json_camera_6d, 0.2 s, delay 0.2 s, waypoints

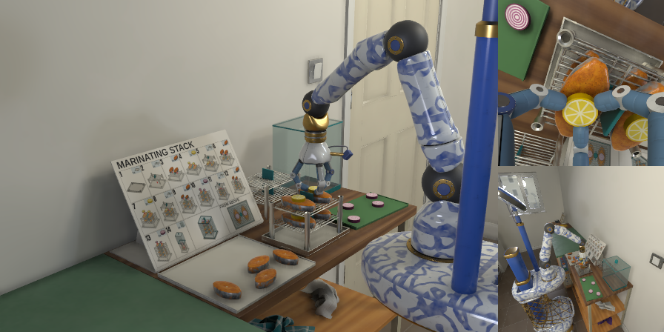R 186 72 1665, 2 95 30, -76 21 -61, 33, tips 0 -25 132, 21 12 132, -22 12 132. Base. Camera 704, -1 -95 -30
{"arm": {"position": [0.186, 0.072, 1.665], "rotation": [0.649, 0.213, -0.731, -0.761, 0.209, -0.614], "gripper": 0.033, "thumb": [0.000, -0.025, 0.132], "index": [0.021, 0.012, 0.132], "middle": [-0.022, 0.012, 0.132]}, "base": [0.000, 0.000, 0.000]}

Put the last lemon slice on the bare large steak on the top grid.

{"arm": {"position": [0.186, 0.076, 1.666], "rotation": [0.647, 0.216, -0.731, -0.762, 0.205, -0.614], "gripper": 0.018, "thumb": [0.000, -0.023, 0.131], "index": [0.018, 0.009, 0.130], "middle": [-0.018, 0.010, 0.130]}, "base": [0.000, 0.000, 0.001]}
